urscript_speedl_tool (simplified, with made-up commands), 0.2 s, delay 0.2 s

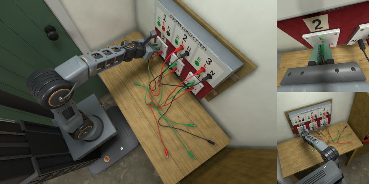R 52 591 479, 73 50 47, 54 0 -84, 12. Base. Camera 1541, -7 93 36, 100 7 0

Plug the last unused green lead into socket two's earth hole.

speedl(in_tool([0.018, 0.002, 0.021, -0.02, 0.02, -0.02]), a=5)
rq_move(254)
set_base([0.000, 0.000, 0.00])
